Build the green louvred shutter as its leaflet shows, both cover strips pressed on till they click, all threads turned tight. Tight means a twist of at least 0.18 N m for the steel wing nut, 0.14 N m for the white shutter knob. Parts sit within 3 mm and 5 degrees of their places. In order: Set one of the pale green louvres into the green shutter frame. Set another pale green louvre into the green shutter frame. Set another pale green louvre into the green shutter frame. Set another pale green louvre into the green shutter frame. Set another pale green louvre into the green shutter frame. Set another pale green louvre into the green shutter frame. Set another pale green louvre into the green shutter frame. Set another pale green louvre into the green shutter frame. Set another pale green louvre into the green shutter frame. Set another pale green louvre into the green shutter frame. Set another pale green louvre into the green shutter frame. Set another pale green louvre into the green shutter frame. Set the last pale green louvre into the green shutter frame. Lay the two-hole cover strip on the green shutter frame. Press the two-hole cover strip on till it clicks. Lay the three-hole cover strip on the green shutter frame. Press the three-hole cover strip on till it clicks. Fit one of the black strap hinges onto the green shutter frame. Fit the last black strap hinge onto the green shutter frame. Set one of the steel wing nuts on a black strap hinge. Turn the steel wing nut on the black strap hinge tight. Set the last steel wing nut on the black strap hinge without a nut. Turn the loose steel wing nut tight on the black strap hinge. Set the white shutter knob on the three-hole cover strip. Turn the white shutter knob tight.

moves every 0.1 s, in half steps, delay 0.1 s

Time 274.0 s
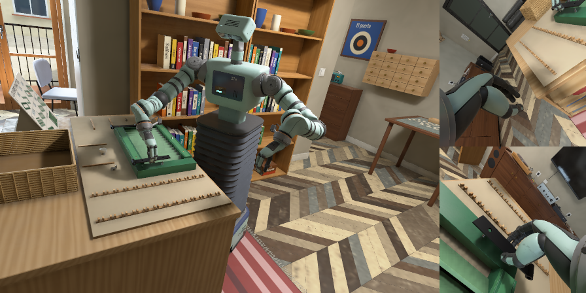C524 R450624489500600500551500414021t513522604i520555605m506555605e438589581 L559604457501600500575499566012t512473604i520449605m506448605e623583524

hold
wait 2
R497500505
hold
hold
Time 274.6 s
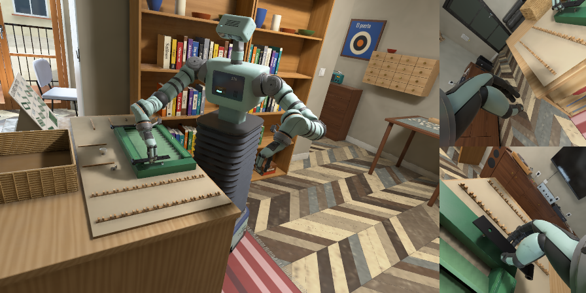C524 R450624489500600500551500414021t513522604i520555605m506555605e437589581 L559604457500600500575499566012t512473604i520449605m506448605e623583524

hold
R503508500497500503500
R504514499493500504500
R501512502
R500510503
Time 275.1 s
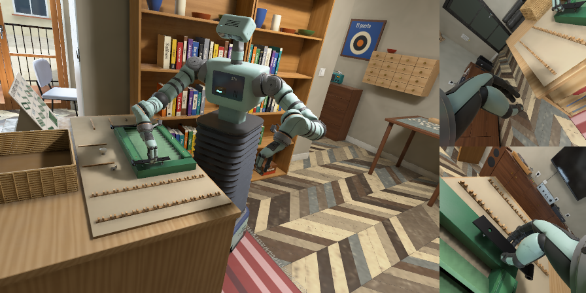C524 R451626489498600497552498414021t513522604i520555605m506555605e438590582 L559604457500600500575499566012t512473604i520449605m506448605e623583524

R498508504
hold
R498502501
hold
